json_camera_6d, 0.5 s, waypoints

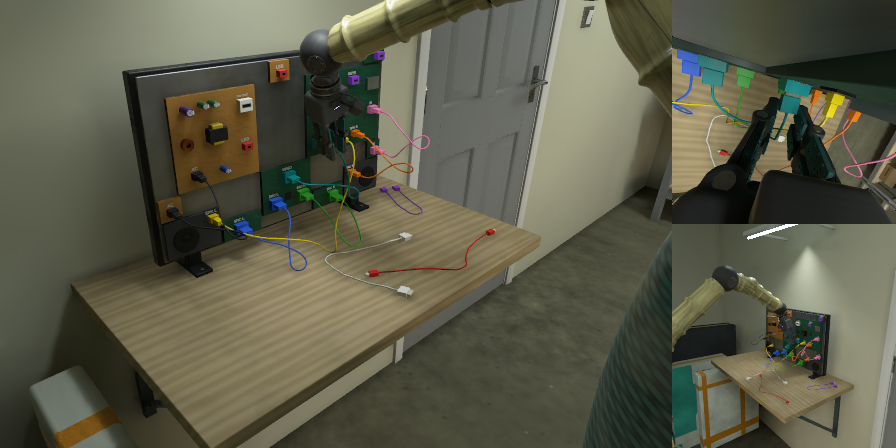R -10 -176 1168, 7 66 75, 71 -56 42, 23. Camera 589, 1 -89 -45
{"arm": {"position": [-0.010, -0.176, 1.168], "rotation": [-0.700, -0.501, 0.510, 0.711, -0.561, 0.425], "gripper": 0.023}}

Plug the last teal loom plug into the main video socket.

{"arm": {"position": [-0.019, -0.181, 1.178], "rotation": [-0.698, -0.513, 0.500, 0.713, -0.558, 0.424], "gripper": 0.000}}
